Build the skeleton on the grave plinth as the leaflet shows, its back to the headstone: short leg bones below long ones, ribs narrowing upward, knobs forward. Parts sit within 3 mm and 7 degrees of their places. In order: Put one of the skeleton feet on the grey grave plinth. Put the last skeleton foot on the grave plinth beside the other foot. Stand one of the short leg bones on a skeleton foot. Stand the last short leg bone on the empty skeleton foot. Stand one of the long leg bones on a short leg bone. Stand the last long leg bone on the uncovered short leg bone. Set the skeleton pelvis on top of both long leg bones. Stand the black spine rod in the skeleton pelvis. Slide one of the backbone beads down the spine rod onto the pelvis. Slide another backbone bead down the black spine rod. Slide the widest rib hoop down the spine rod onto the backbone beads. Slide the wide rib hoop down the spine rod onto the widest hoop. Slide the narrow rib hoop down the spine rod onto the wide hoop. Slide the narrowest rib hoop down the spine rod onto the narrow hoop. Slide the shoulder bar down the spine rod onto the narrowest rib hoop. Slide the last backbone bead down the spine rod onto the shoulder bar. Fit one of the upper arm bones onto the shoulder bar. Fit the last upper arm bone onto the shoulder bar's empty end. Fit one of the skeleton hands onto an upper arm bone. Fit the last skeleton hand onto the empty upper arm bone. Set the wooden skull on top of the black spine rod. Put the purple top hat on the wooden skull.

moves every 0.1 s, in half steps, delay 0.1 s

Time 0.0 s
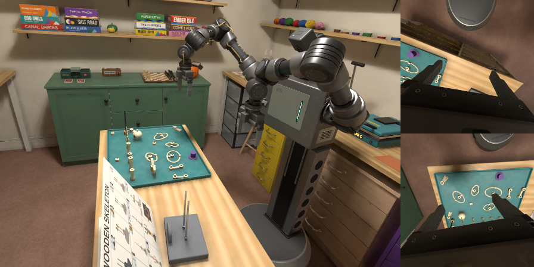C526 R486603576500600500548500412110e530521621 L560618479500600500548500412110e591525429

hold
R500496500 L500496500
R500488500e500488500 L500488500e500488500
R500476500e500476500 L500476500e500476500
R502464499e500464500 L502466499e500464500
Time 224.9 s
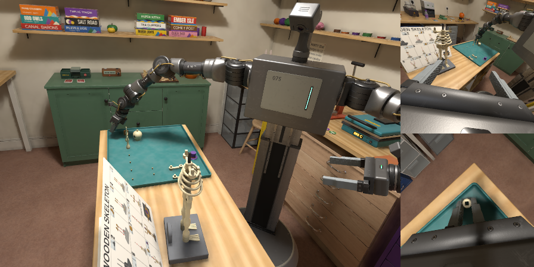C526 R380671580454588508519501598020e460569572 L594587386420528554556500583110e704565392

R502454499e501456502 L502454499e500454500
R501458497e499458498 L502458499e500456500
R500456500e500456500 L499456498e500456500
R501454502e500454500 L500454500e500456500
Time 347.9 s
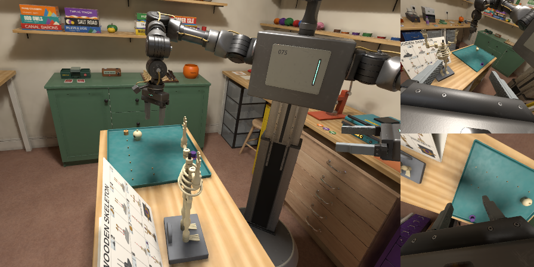C526 R459607483496600494421501562069e455518542 L594564386420528554556500583110e704539392

R457548590497540503500
R459548589499540503500
R460546586499540503500
R462544585499540503500
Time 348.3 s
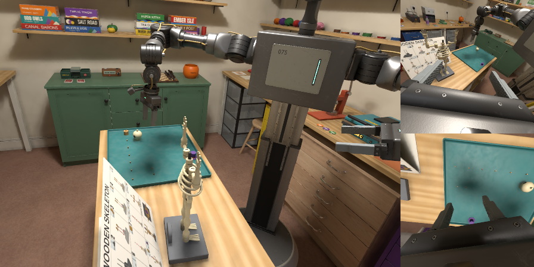C526 R450618502493600494442500582069e457530561 L594564386420528554556500583110e704539392

R462544585500540504500
R462542585500538504500e529526564 Le502500499
R461542588500538504500
R459542589500540504500
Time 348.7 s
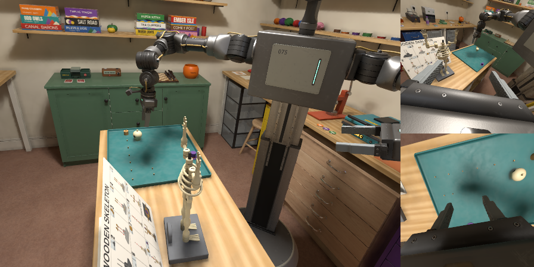C526 R442627520489599496467500595069e462539576 L594564386420528554556500583110e704539392

R462544585499540503500
R463544587499540503500
R462542585500540504500
R463542587502540504500
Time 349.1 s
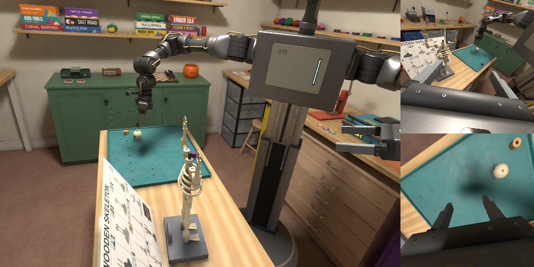C526 R434636538487599499496500600069e468541587 L594564386420528554556500583110e704539392

R463542587502540504500
R464542584500538504500
R462542585500540504500e502492505
R466546581502538504500e490486487
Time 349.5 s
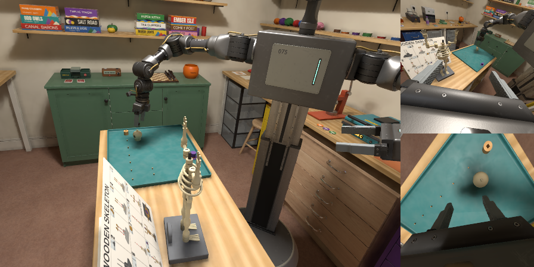C526 R426645556485599504524500597069e471542591 L594564386420528554556500583110e704539392

R471550568502530504500e478486470
R479548547501520502500e474488461
R489540525501512502500
R496524506
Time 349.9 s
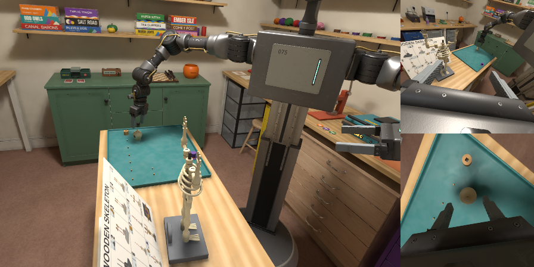C526 R421655569485599508543500590069e467539586 L594564386420528554556500583110e704539392

R501512502
hold
R501502502
hold
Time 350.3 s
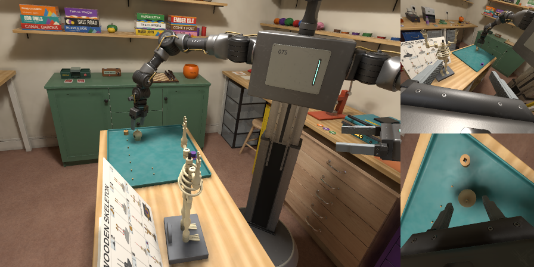C526 R421657569484598508544500590069e465540583 L594564386420528554556500583110e704539392

hold
hold
hold
hold
R499520498
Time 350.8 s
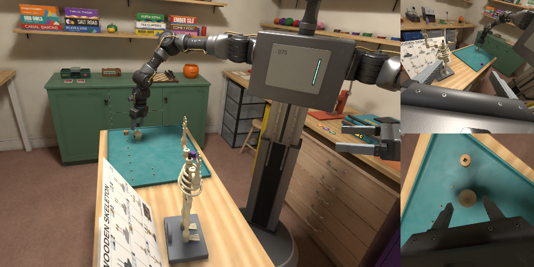C526 R421658569484598508544500590069e465540582 L594564386420528554556500583110e704539392

R498542496499500498500
R498558495
R499560498e479532444 Le498500501
R502548499e491534465
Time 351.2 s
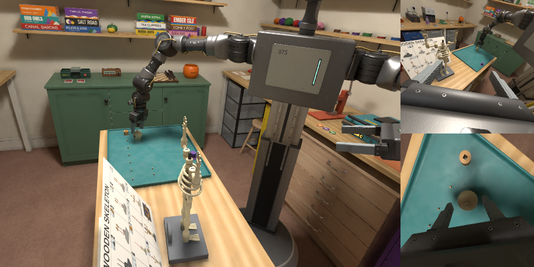C526 R420665569485599508544500590069e461542574 L594564386420528554556500583110e704539392

R503532503
R503512501
R502504499
hold
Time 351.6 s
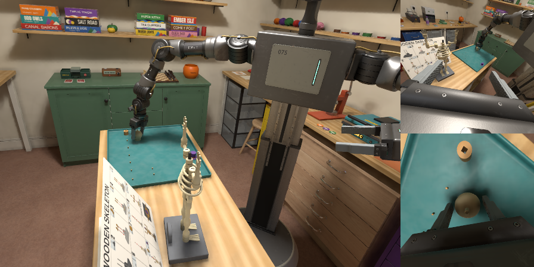C526 R421673568485599507544500590069e459547568 L594564386420528554556500583110e704539392

R500500500500500500475
hold
hold
hold
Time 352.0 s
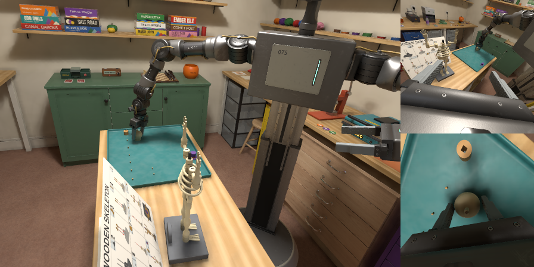C526 R421673568485599507544500590057e459547568 L594564386420528554556500583110e704539392

hold
hold
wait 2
R499476498
R501452493500496500500
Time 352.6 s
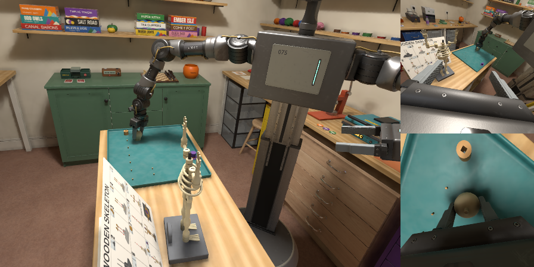C526 R421672568485599508544500590053e459547568 L594564386420528554556500583110e704539392

R510436469500486500500
R519430441500474500500
R525434419500466500500
R526440412500462500500
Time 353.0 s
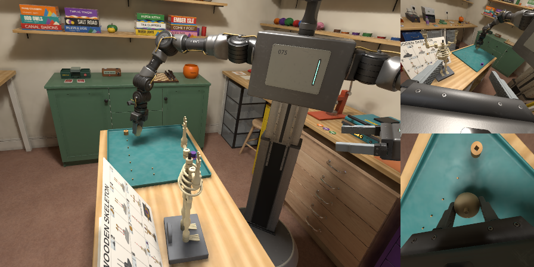C526 R423659560483598505532500595053e463540577 L594564386420528554556500583110e704539392

R526446407499462498500
R526446407499460498500
R528446406500460500500
R529446408500460500500
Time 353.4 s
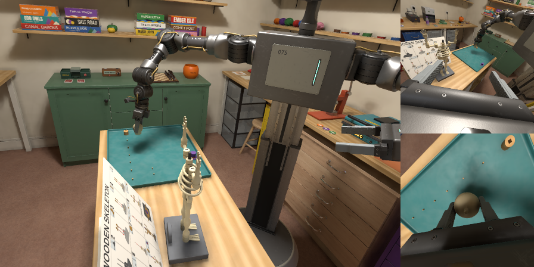C526 R429647541483599500504500600053e464537580 L594564386420528554556500583110e704539392

R529446408502462499500
R529446408502462499500
R529446408500462500500
R528444411499460498500
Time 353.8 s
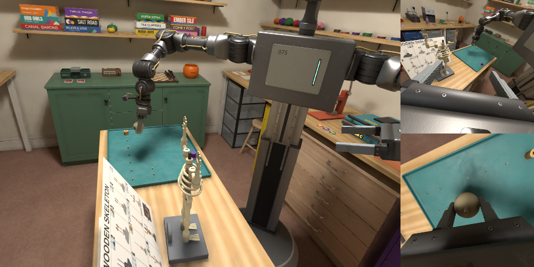C526 R435636522483598496477500597053e462537576 L594564386420528554556500583110e704539392

R530444410499460498500
R530444410500460500500
R530444412500462500500
R530444412500462500500
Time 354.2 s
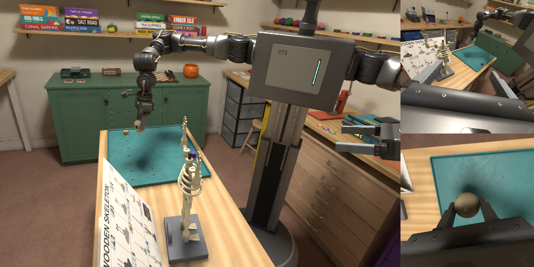C526 R441624504485598491450500587053e459537568 L594564386420528554556500583110e704539392

R530442412500460500500
R529444414500462500500
R531442414500462500500e486480425 Le500502500
R531444414502462499500e488466424
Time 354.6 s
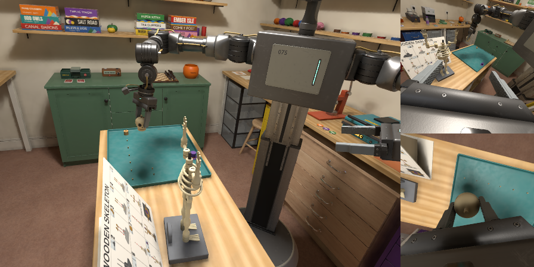C526 R447612486488598487428500569053e455536555 L594564386420528554556500583110e704539392

R531442414500460500500e494450424
R533442413500460500500e498442427
R532440415500460500500e505434423
R532440415500460500500e511426423
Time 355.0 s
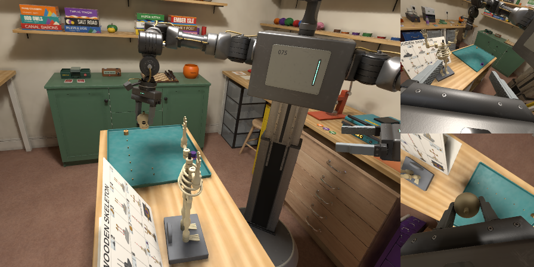C526 R453601468492599485411500546053e453527539 L594564386420528554556499583110e704539392

R532440415499460498500e518422424
R533442417499462498500e525422425
R532440415500462500500e528434426
R531442418498462501500e530450425
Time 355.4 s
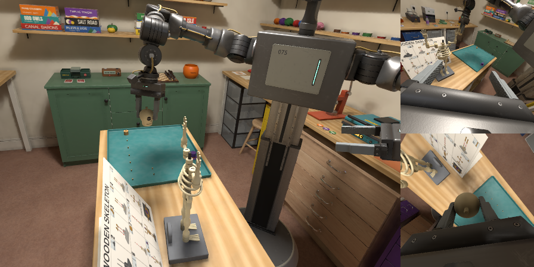C526 R460588450497599484402500519053e457511523 L594564386420528554556500583110e704539392

R534442419500460500500
R534444421500460500500
R536444420498460501500
R540448423498462501500
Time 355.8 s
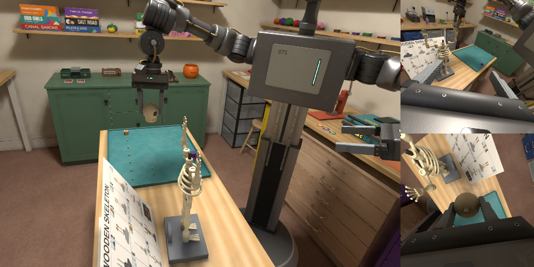C526 R467576433502599483400500491053e464502508 L594564386420528554556500583110e704539392

R543450426500462500500
R547452428500460500500
R551456433500460500500
R559462441498462501500
